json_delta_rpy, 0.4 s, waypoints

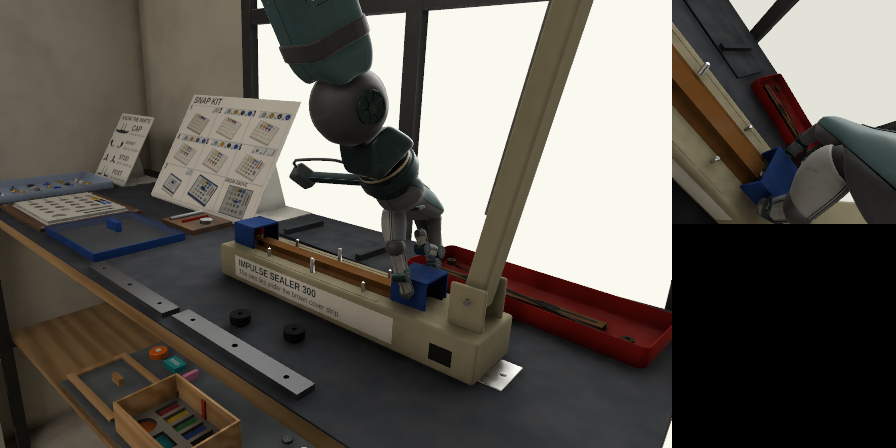R 147 -544 83, -20 -9 -98, 42 -91 0, 30, tips 15 16 124, 16 77 125, 6 44 63. Base. Camera -299 -219 310, 87 -41 -28, -42 -91 3

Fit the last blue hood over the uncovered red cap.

{"arm": {"position": {"x": 0.3, "y": 0.4, "z": -5.9}, "rotation": {"roll": 0.0, "pitch": -0.1, "yaw": 0.1}, "grip": 0.16, "thumb": {"thumb_x": 3.0, "thumb_y": 33.4, "thumb_z": -9.1}, "index": {"index_x": 3.0, "index_y": -33.0, "index_z": -10.1}, "middle": {"middle_x": 0.0, "middle_y": 0.0, "middle_z": -0.1}}}
